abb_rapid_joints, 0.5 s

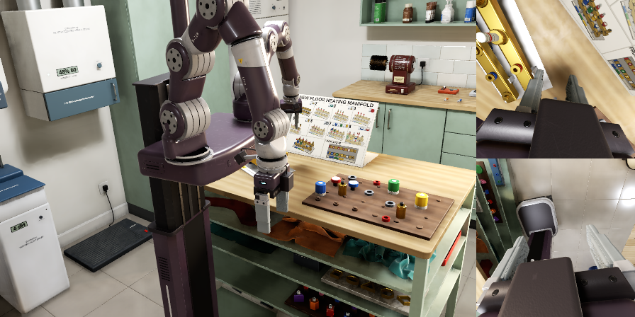R joints 13 15 18 128 0 18 -12, 329 -248 269, 0 0 -100, 0 -100 0, 94. L joints 95 39 33 74 -8 25 28, 5 664 186, -8 15 -99, 90 44 0, 38. Torso joints 908. Base. Camera 693 -1024 759, -46 81 -37, 88 48 -6
T_ROB_R: MoveAbsJ [12.6,15.3,18.1,128.4,-0.1,18.3,-12.5], vmax, fine, tool0;
T_ROB_R: g_MoveTo 94.0;
T_ROB_L: MoveAbsJ [95.0,38.5,33.5,73.9,-8.5,25.0,28.2], vmax, fine, tool0;
T_ROB_L: g_MoveTo 38.5;
Set_torso [908.4];
Set_base [0.0,0.0,0.0];

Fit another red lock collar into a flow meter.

T_ROB_R: MoveAbsJ [12.6,15.3,18.1,128.3,0.0,18.4,-12.6], vmax, fine, tool0;
T_ROB_L: MoveAbsJ [79.9,38.1,37.5,75.9,-11.7,22.1,44.6], vmax, fine, tool0;
Set_base [-0.1,0.0,0.0];
